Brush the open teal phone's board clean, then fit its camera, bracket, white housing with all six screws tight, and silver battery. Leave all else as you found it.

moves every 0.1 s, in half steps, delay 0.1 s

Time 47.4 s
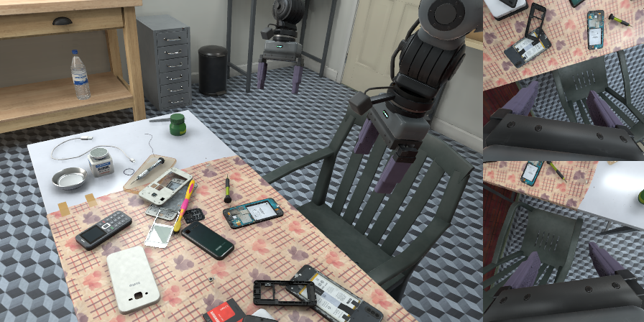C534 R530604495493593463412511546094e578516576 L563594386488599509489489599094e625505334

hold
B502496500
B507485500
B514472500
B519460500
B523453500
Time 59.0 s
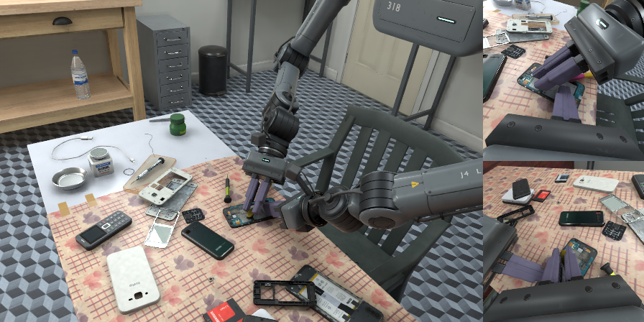C534 R510639408469563429409500540012e543596536 L522641411445557561575500566000e619557348

hold
R505504487
R517504460
R522504450e512512454
R511504473
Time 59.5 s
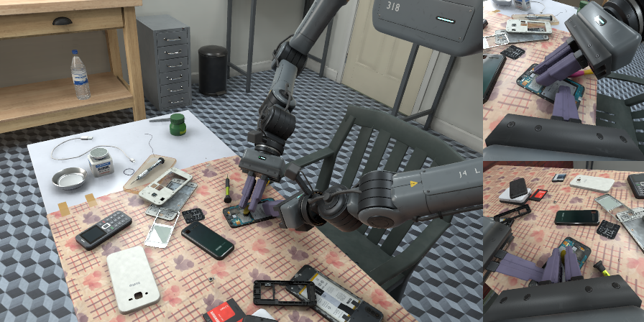C534 R511639404468563429409500541012e544596532 L521641412445557561575500566000e619557348

R494504514
R480504540
R476502550
R486504526
R503504486
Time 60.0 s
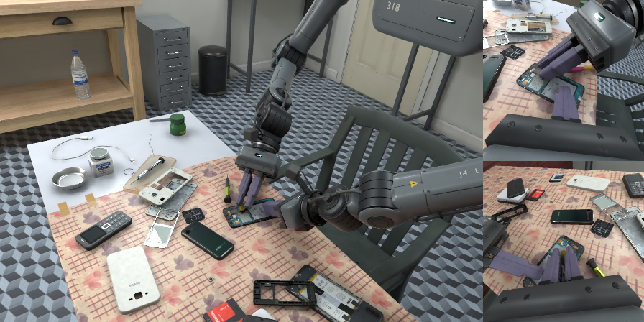C534 R507639411468563429409500540012e542595538 L521641412445557562575500566000e619557348

R517504460
R522504450
R512504472
R494504514e505502509
R482502542
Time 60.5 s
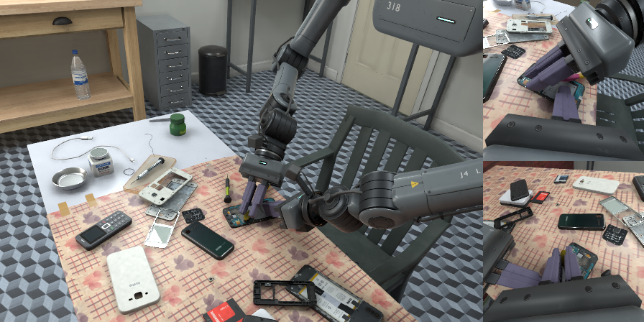C534 R509639404469563429409500540012e543596532 L522641411445557561575500566000e619557348

R476504550
R484502526
R502502487
R517504460
R523504451
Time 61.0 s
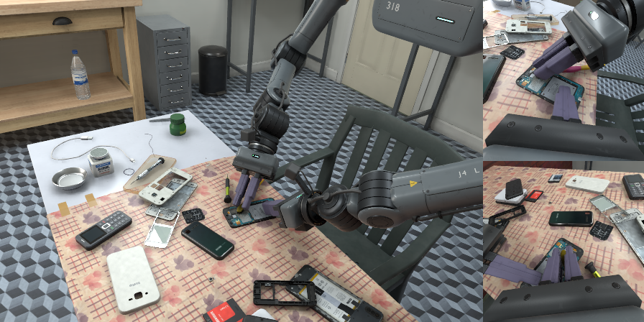C534 R507639406468563429409500541012e542596533 L521641412445557561575500566000e619557348

R512504475
R494504514
R480502540
R476504550
R485504528
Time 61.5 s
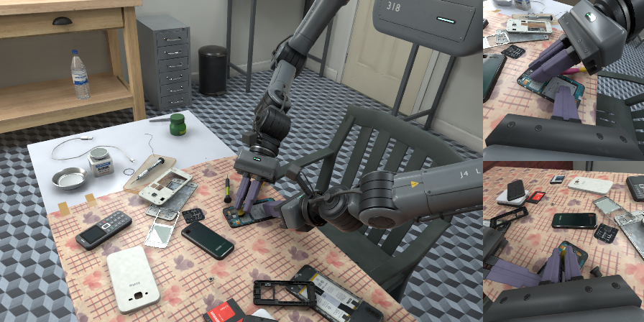C534 R505639409468563429409500541012e541595536 L522641412445557561575500566000e619557348

R503502489e509506489
R516504461500502500500
R522504450
R512504475
R494504514
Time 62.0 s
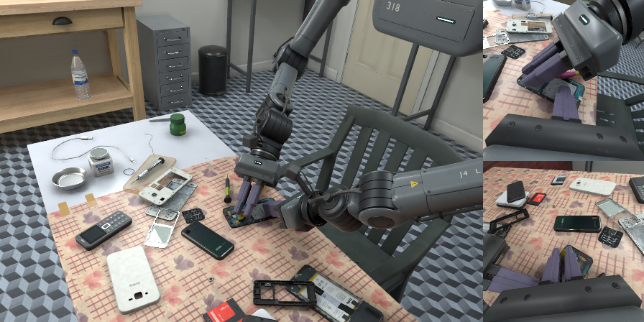C534 R507639402468563429409500541012e543596530 L522641411445557561575500566000e619557348

R480504540
R476504550
R485504528
R503504489
R516504461
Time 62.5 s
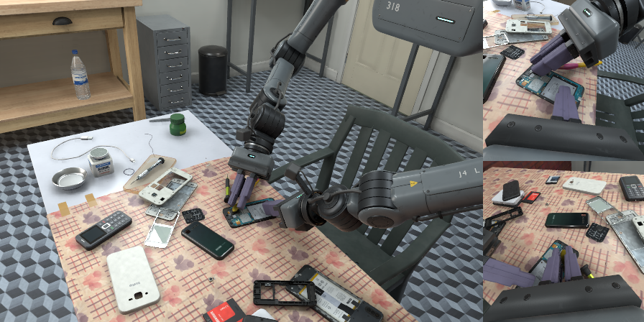C534 R504639408468563429409500541012e541595534 L521641412445557562575500566000e619557348

R520504451
hold
R495504513e504502507
R482504542e502498531
R476504550
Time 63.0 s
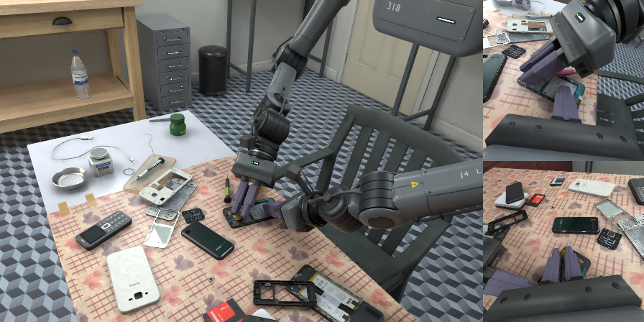C534 R504639405468562429409500541012e542596532 L522641411445557561575500566000e619557348

R485504528
R503504489
R514504462
R520504451
R512504472
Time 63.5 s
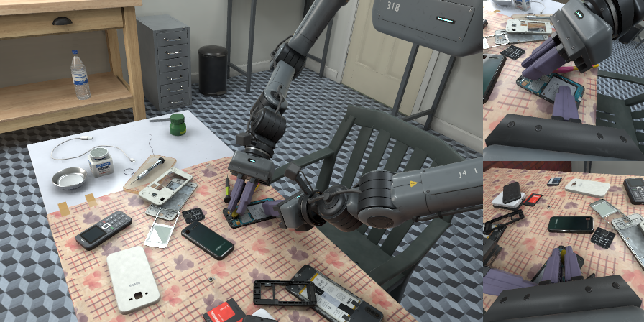C534 R504639402468563429409500541012e541596529 L521641412445557561575500566000e619557348

R495504513
R480504540
R474504551
R482504539e499496531
R492504518e504500513
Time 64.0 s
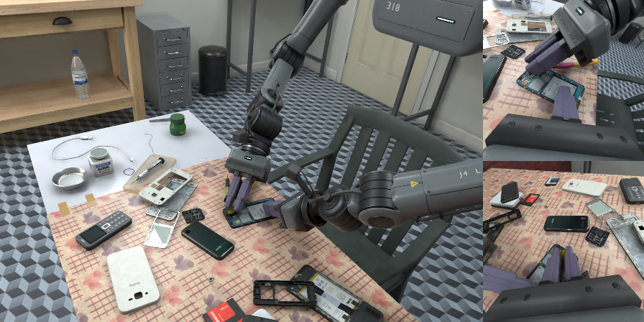C534 R501639409468563429409500541012e540594535 L521641412445557561575500566000e619557348

hold
hold
hold
R510504485
R520504465
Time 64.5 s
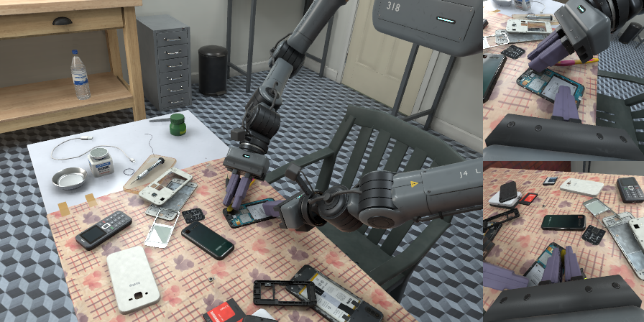C534 R501639408468563429409500541012e541595534 L521641412445557561575500566000e619557348

R526504454
R525504460
R512504495
R493504531
R484504550e500496541
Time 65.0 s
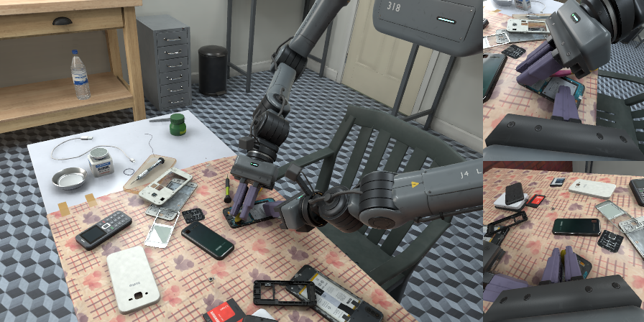C534 R504639403468563429409500541012e541595530 L522641411445557561575500567000e619557348

R484504548e502496537
R500504511e500500506
R515504475e505506476
R526504457
R525504460
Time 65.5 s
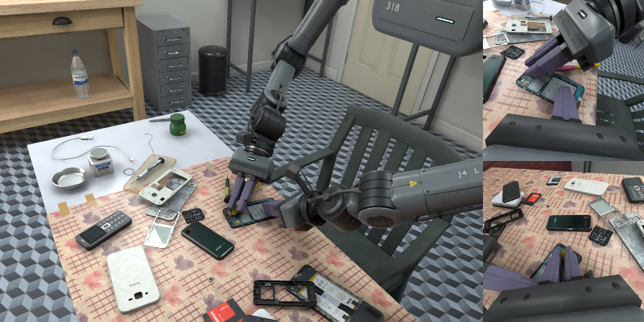C534 R504639405468563429409500541012e542595533 L521641412445557561575500566000e619558348

R509504495
R492504532
R484504550
R484504548
R498504513
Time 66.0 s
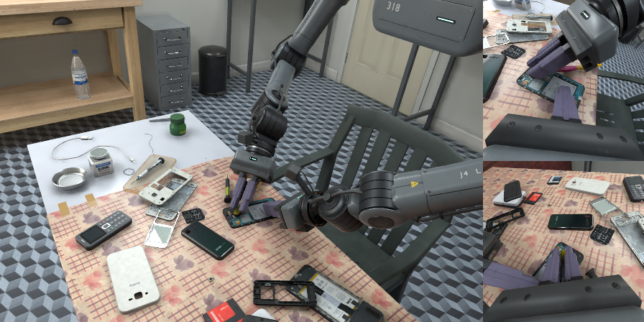C534 R503639409468563429409500541012e541595535 L521641412445557561575500566000e619557348

R515504475
R527504456e513510461
R525504460e513510464
R509504495e503502494
R492504532e498496527
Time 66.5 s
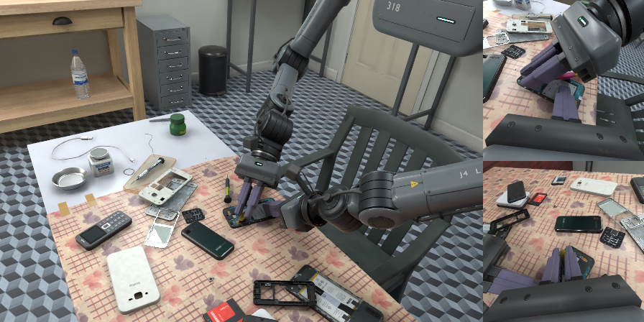C534 R508639401468563429409500541012e543596529 L522641411445557561575500566000e619557348

R483504552e496494542
R484504548e496494537
R500504511e501498507
R515504475e504504477
R526504457e506508462
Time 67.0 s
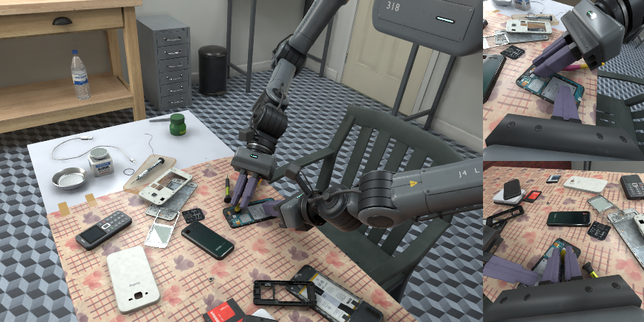C534 R506639407468563429409500541012e543596534 L521641412445557562575500566000e619557348

R524504461e507508463
R509504495
R493504531
R483504552
R484502548
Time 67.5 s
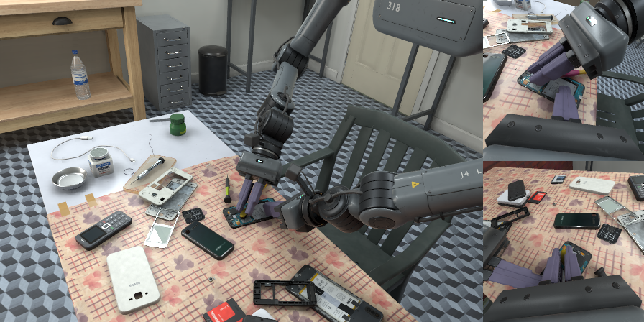C534 R507639408468562429409500541012e543596535 L522641412445557561575500566000e619557348

R500502511
R514502474
R524504456
R523502460e511510465
R509502495
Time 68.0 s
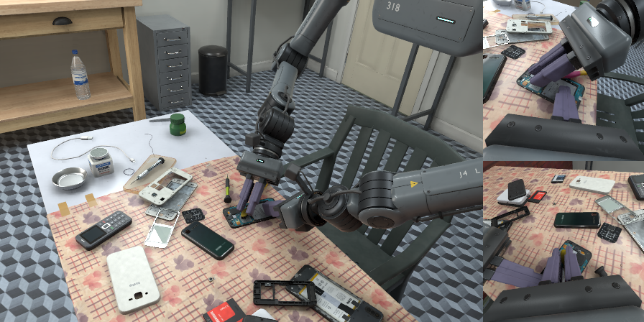C534 R509639403468563429409500541012e544597531 L521641411445557561575500566000e619558348

R493502531
R483502552
R484502545
R500502508
R516502474
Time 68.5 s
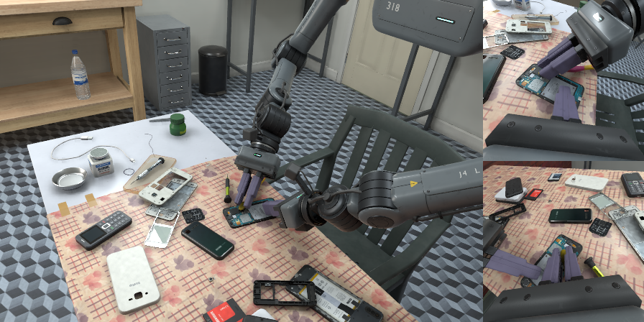C534 R507639410468563429409500541012e543595537 L521641412445557562575500566000e619558348

R527502456
R523502460e513510464
R509502495
R493502531
R481502550
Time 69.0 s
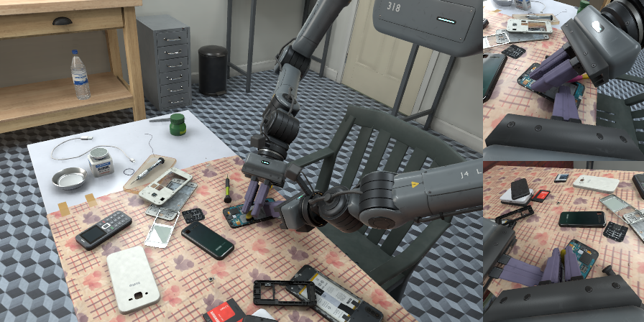C534 R510639406468563429409500541012e544597534 L522641411445557561575500567000e619557348

R483502546
R501502510
R516502474
R526502454
R524502456
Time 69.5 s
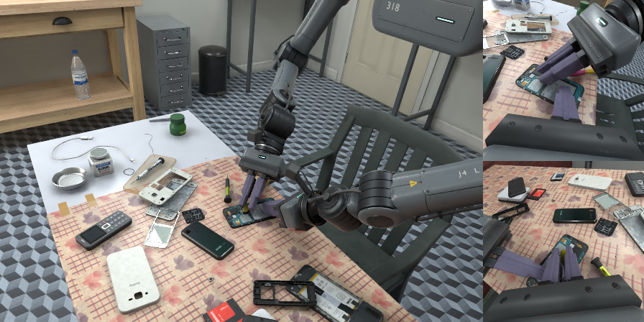C534 R511639406468563429409500541012e544596534 L521641412445557561575500566000e619558348

R515496475
R509488492
R497478503e501500501
R480468508e497496506
R451468515e484490509
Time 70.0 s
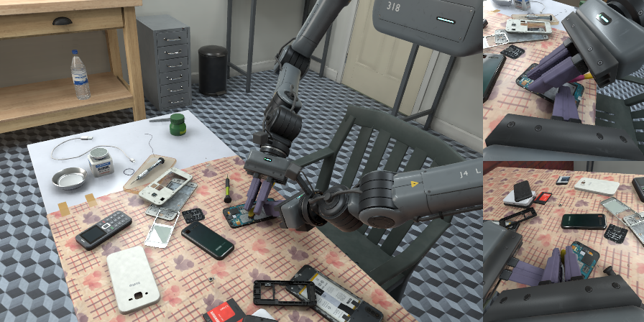C534 R512636403468563429409500541012e544597531 L522641412445557561575500566000e619557348

R428472523
R418478527
R421484527
R454492515
R486498505
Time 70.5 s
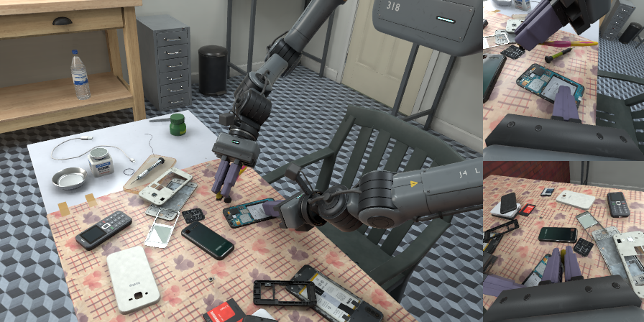C534 R492630409468563429409500541012e537592534 L521641412445557561575500566000e619557348

hold
hold
R488498505
R478496509
R484498507
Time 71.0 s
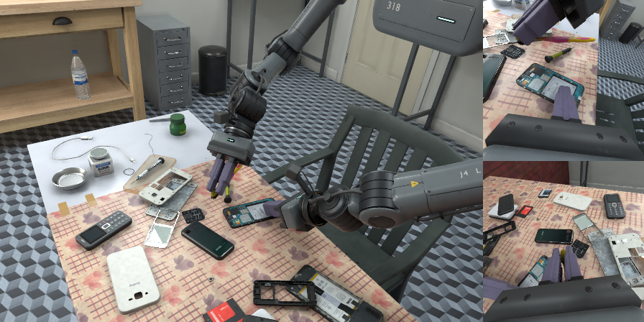C534 R490629410468563429409500541012e536592534 L522641412445557561575500566000e619557348

R494500503
hold
hold
R492502491500494500500 L504502502
R482506478497488500500 L504494499
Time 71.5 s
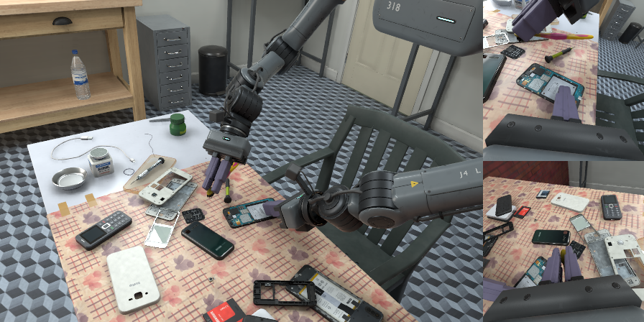C534 R488629410469563429408500540012e534591533 L522641412446557561575500566000e619557348

R462508456494478500500e472488452 L496480493499496499500
R446512439493470501500 L488468484500488500532
R441516437493468501500 L474472464500474500500
R451520447494472503500 L459480445499458499500
R469528466496480501500 L452490430500444497500
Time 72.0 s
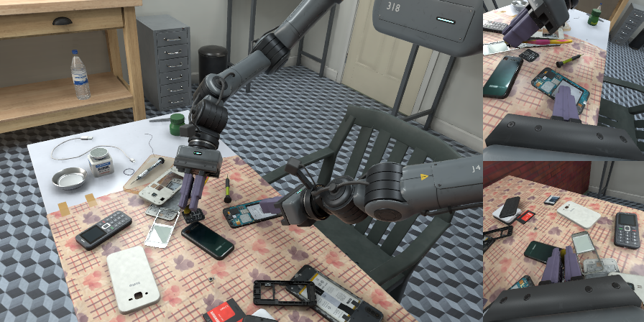C534 R475633395488558419401500515012e523583515 L517635404435558549560500580000e623556346

R482534484499488501500 L445498417500436497500
R493532496 L445502412499434496500
R497524500500500500500 L442500409497432497500
R499514499 L442498409499430499500
R500508500500500500510 L447500410499430499500
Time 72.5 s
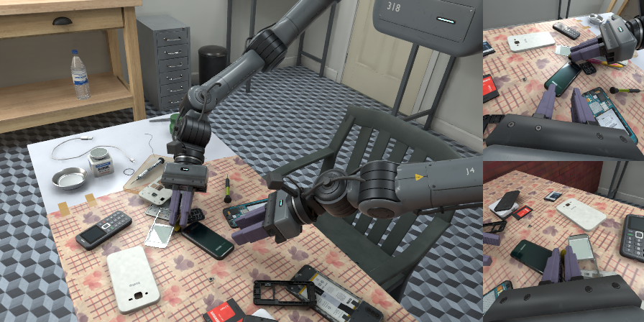C534 R473640393492557418400500510012e521580508 L501634380420561502501499600032e621562350

R500506500500500500506 L452500416499436499500
L459500424499442499500
R501498501 L472502444497456497500
R500490503 L483502467499472499500
R501476504501502501500 L492500486499486499500
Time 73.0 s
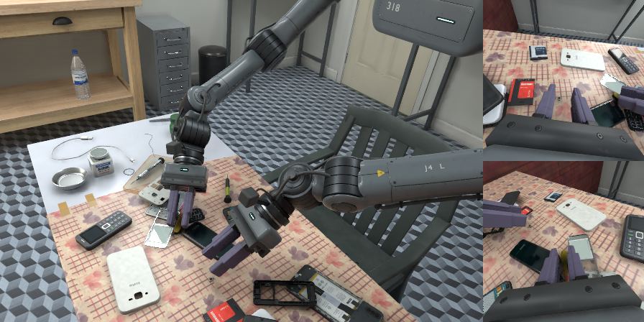C534 R473639393492557418400500510018e521580509 L491634363429562466457500590032e611567357

R501464507 L499500496
R505462528500506500500 L499498499500500500500
R509466554500512500500e517524571
R516472578500516500500e529530590
R519478594500518500500e533526603
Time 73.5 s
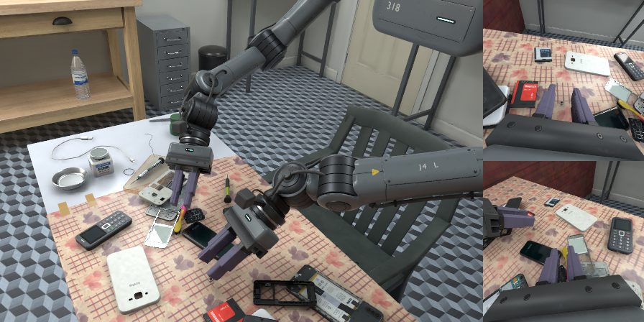C534 R475630404485557420402500519018e525585525 L491634362430562464455500589032e610566358

R518480598500520500500e536516606
R516480600499520499500e537506605
R516480600499520499500e537498602
R518482601500520500500e540492599
R519482600500520500500
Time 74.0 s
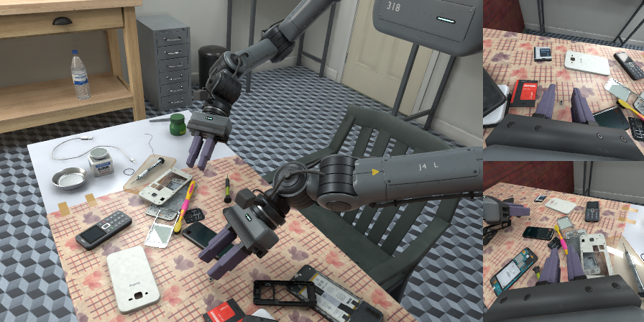C534 R480624432470557424407500537018e535586553 L491634362430562465455500589032e610566358

R519480600500522500500
R518480604500522500500
R517480607500522500500
R518480601500520500500
R517484585500518500500e536450571
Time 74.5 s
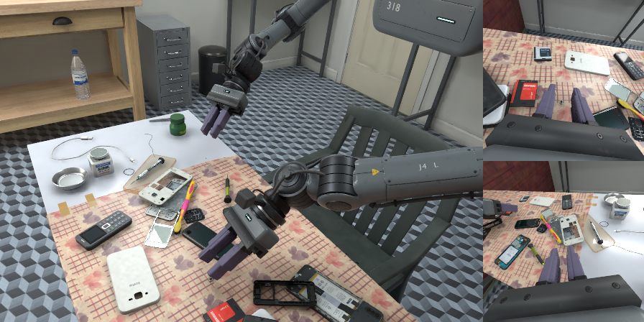C534 R485619458456558431416500554018e544577575 L491634362430562465455500589032e610566358

R509488560500512500500e528464548
R506494536499508501500e516474529
R501496516e507486513
Re503498503
R500500500
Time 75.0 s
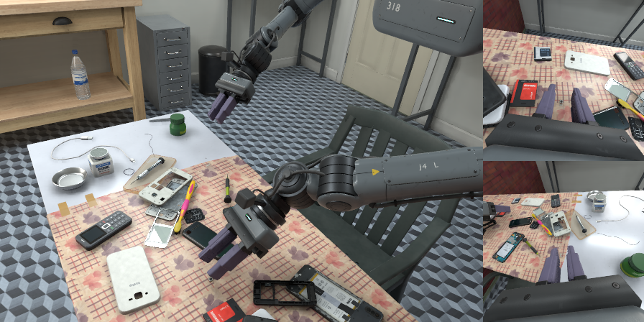C534 R487616470450557435421500561018e550568587 L491634362430562464455500589032e610567358

hold
L500502500500500500487
L500506500
L499512501
L500518503
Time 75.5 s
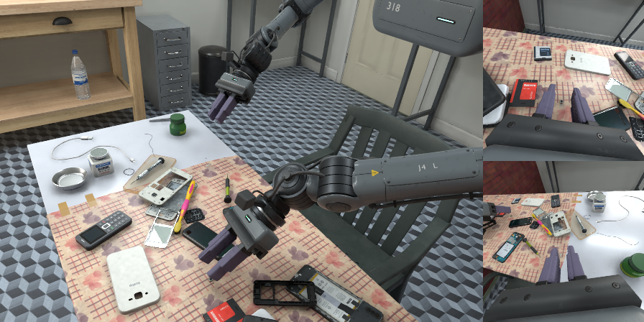C534 R487616470450557435421500561018e550568588 L491636362430562464455500589032e610567358

L501524501
L500524500
L500520500
L500514500
L501508501
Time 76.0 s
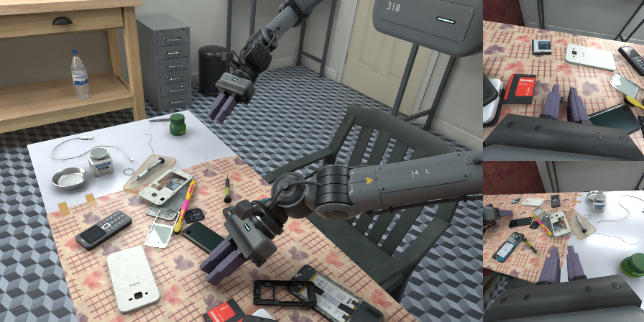C534 R487616470450557435421500561018e550568587 L491641362430562465455500589019e609569360

L501504501
L500504500
hold
L500502500500500500481
hold
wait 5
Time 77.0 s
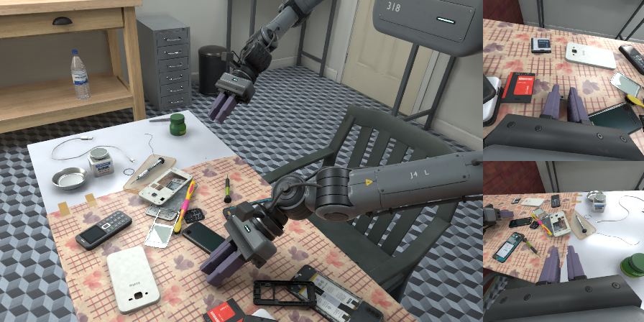C534 R487616470450557435421500561018e550568588 L491642362430562465455500589019e609569360

L500502497
hold
hold
R500500500
hold
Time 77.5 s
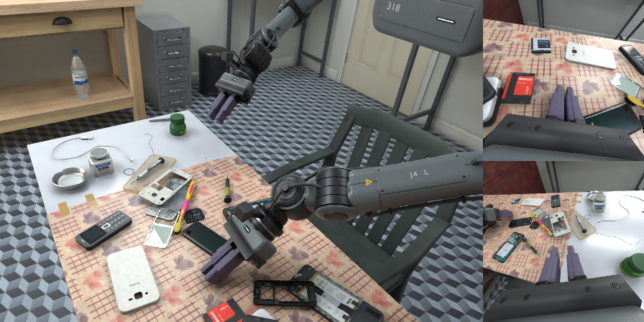C534 R487616470450557435421500561018e550568587 L491642362430562465455500589007e609569360

hold
L501500499
L501496499
L500486500
L500476503
L501468513
L503464524500502500500
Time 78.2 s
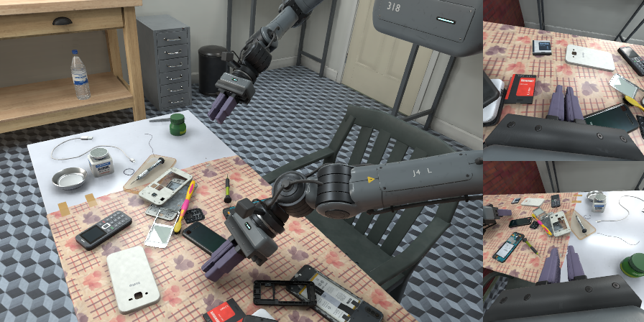C534 R487616470450557435421500561018e550568587 L491638363430562464455500589007e610568359

L510472546
L516484564500502500500
L518494581500504500500
L520498588500504500500
L521500593500504500500
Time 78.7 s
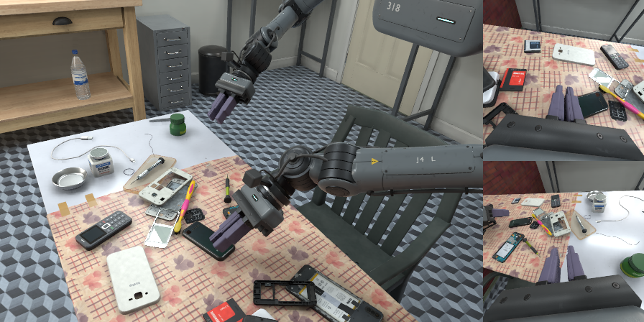C534 R487616470450557435421500561018e550568587 L495633379429562466458500591007e610569359

L519502591500504500500
L520504588500504500500
L518508578500504500500
L512512557
L509516533500502500500
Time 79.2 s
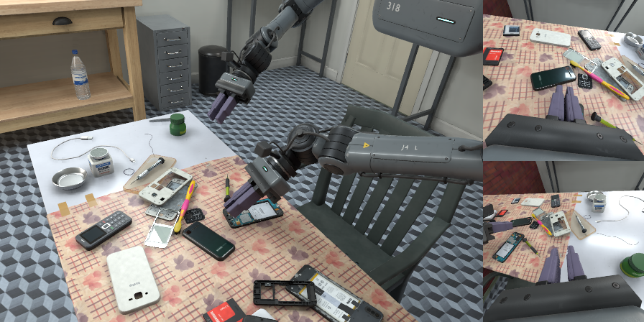C534 R487616470450557435421500561018e550568587 L501634402428562469461500592007e605571364

L502514514
L500510503
L500504500
hold
hold
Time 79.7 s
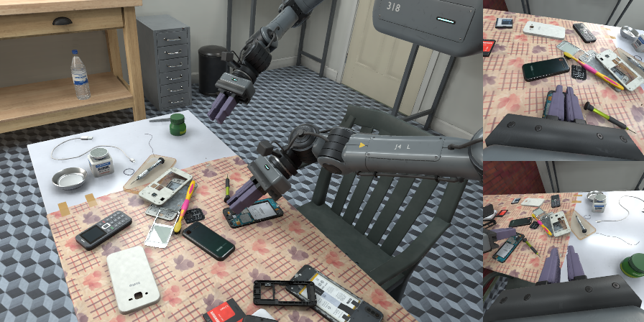C534 R487616470450557435421500561018e550568587 L501637405428562470462500592007e604571365

L500504500
L500510500
L501514501
L501514501
L500512500
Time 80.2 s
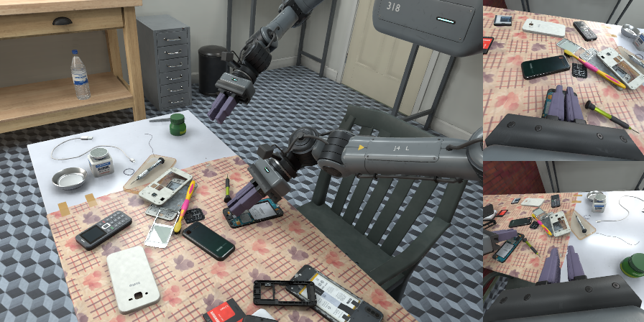C534 R487616470450557435421500561018e550568587 L502639406428562470461500592007e604572366

L500508500
hold
L500502500500500500510
L500500500500500500507
hold
hold
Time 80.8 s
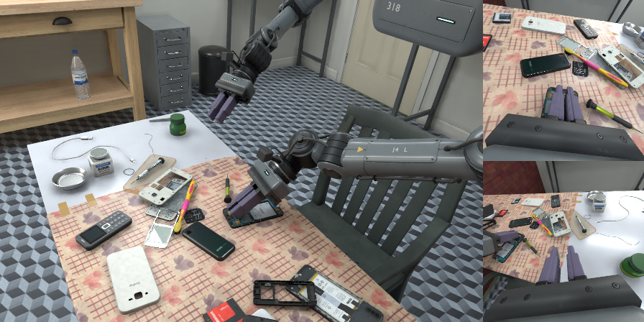C534 R487616470450557435421500561018e550568587 L501640406427562470462500592007e604572367

hold
hold
L500498500500500500506
L500494500
L499492499
hold
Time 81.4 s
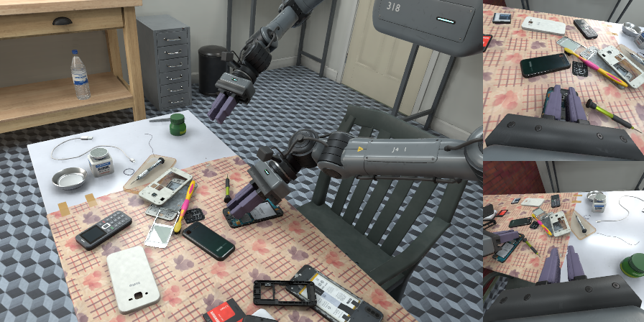C534 R487616470450557435421500561018e550568587 L502640406427562470462500592014e604572366

L500496500
hold
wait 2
L500500500500500500480
hold
hold
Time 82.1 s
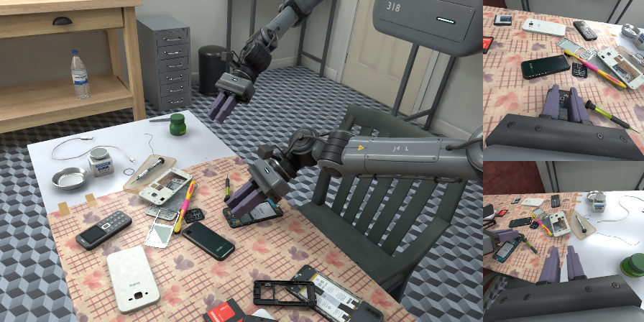C534 R487616470450557435421500561018e550568587 L501639405427562470461500592020e604572366

hold
hold
hold
L500502500
hold
L500504500
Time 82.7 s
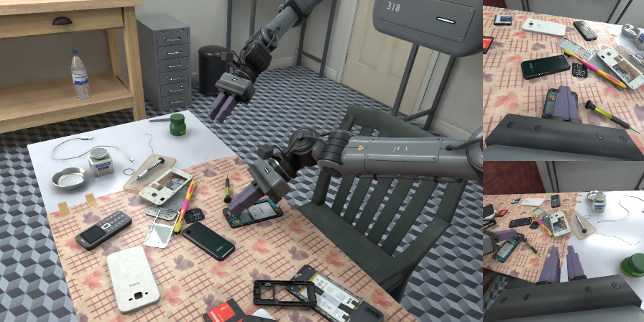C534 R487616470450557435421500561018e550568587 L501639405427562470461500592000e604572366

L500506500
L500506500
L500506500
hold
L503506500500500500500
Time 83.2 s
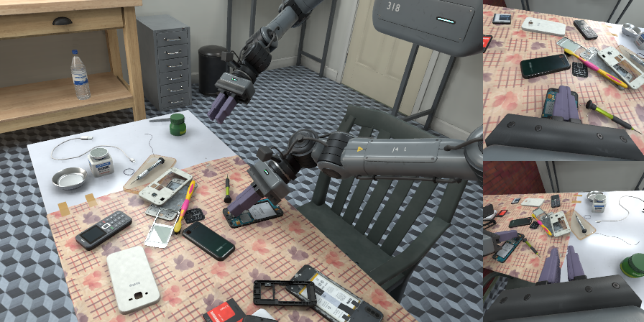C534 R487616470450557435421500561018e550568587 L501640405427562470461500592000e604572366

hold
L503504500
L501500499
L501494499
L500484500
L497472500
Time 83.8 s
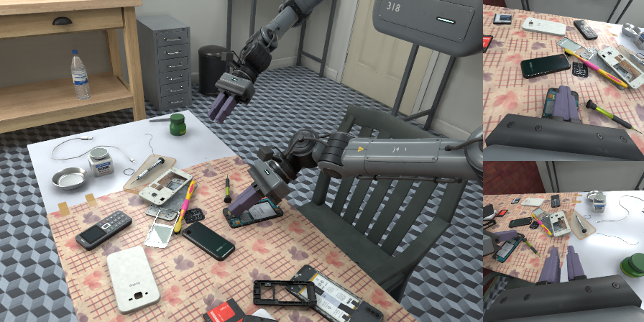C534 R487616470450557435421500561018e550568587 L502639405427562470462500592000e604571366

L497470500
L500478500
L500486500
hold
hold
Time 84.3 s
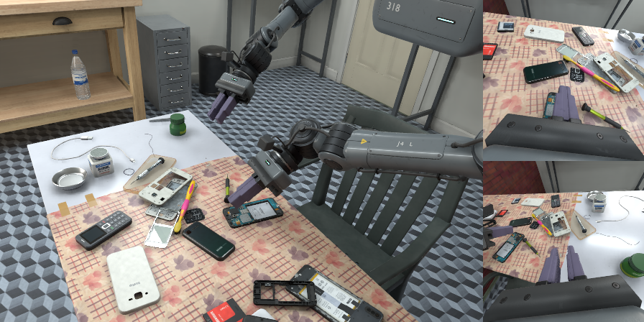C534 R487616470450557435421500561018e550568587 L501633406427562470462500592000e605570364

hold
R499500501499504490514 L510498490
R497498500494510479500 L523494481500502500500
R496494498486518464500 L541488465499504501500
R497492497482524448500 L560482450499506501500
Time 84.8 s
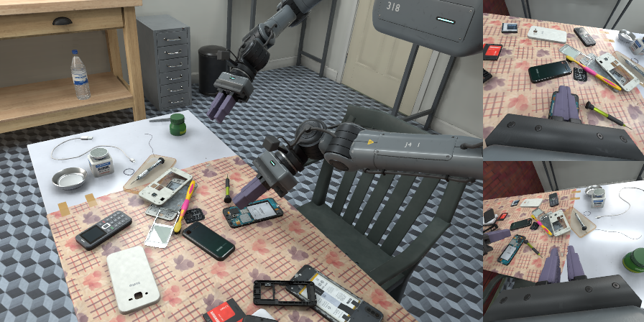C534 R487616470454561435427516566020e548567587 L506631401427561470463500593000e609568359

R494490497480528437500 L574478439500508503500
R492490497476532430500 L580476433500508503500
R492490497478536430500 L580476433500508503500
R493492498485538432500 L579478438500508503500
R493498501493540430500 L576478438499506501500
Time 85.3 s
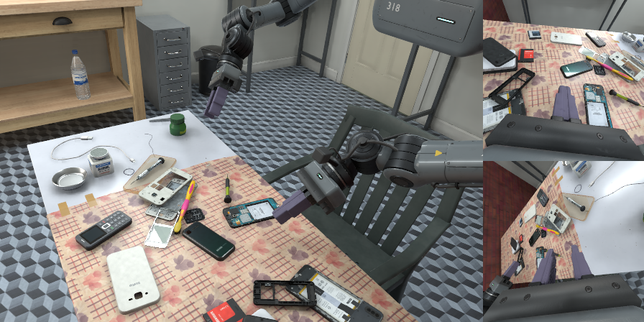C534 R485613470475570433476563574032e539567581 L528625384423559476470500595000e631554343

R490500501500544429500 L577478436499506501500
R490502501505548429500 L580476433500508503500
R493504498507550431500e451498453 L582476432500508503500
R493508498511552438500e445472467 L576478438499506501500
R490512504516554447500e440454477 L564480448499506501500
